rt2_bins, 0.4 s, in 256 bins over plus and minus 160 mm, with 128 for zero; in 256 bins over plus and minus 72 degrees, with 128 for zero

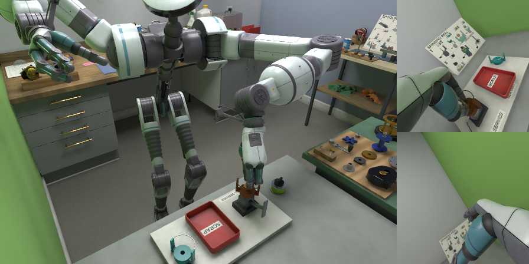R 595 -348 518, 57 73 -38, 82 -54 19, 119, tips 21 -14 152, 30 130 154, 6 130 155. L 726 48 136, 0 2 -100, -96 28 1, 3, tips 21 -41 153, 24 -75 155, 9 -54 93. Base. Camera 1271 -335 735, -78 31 -54, 37 93 0

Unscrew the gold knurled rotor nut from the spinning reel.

0 128 128 128 128 128 128 0 128 128 128 128 128 128 128 128 128 129 128 128 128 129 75 248 128 128 128 128 128 128 128 128 128 128 128 128
